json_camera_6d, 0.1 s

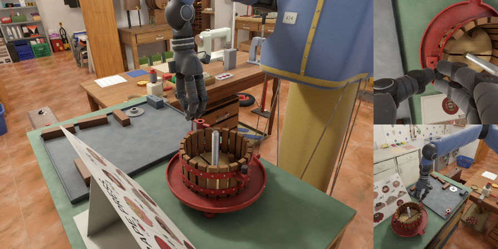R 12 -37 720, 11 93 36, 51 25 -82, 0, tips 0 -13 176, 15 10 177, -15 8 177. Base. Camera 520, -4 -87 -49
{"arm": {"position": [0.012, -0.037, 0.720], "rotation": [0.850, -0.275, 0.449, 0.514, 0.253, -0.819], "gripper": 0.000, "thumb": [0.000, -0.013, 0.176], "index": [0.015, 0.010, 0.177], "middle": [-0.015, 0.008, 0.177]}, "base": [0.000, 0.000, 0.000]}

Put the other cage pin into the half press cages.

{"arm": {"position": [0.011, -0.034, 0.724], "rotation": [0.853, -0.299, 0.427, 0.502, 0.251, -0.828], "gripper": 0.000, "thumb": [0.000, -0.008, 0.174], "index": [0.015, 0.007, 0.176], "middle": [-0.015, 0.004, 0.175]}, "base": [0.000, 0.000, 0.000]}
